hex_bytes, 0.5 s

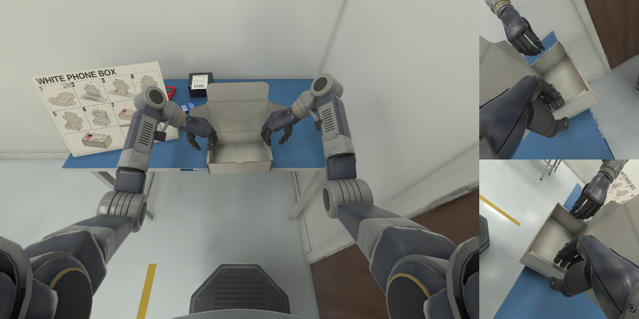R 129 540 459, 0 100 0, -100 0 -1, 26, tips 15 27 124, 21 68 126, 4 68 125, -13 68 122, -28 70 109. L -130 556 447, 3 100 2, -100 3 -8, 24, tips 15 -27 124, 21 -65 125, 4 -65 124, -13 -68 122, -28 -70 109. Base. Head 0 55. Camera 1445, 0 82 58, 100 0 0

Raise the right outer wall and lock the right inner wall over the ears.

7F1809851800800800BA68008008008008008008008008008008008008008008007F380C6D2800800800A1A8008008008007F28048007EF803800800800800800800800800800800800
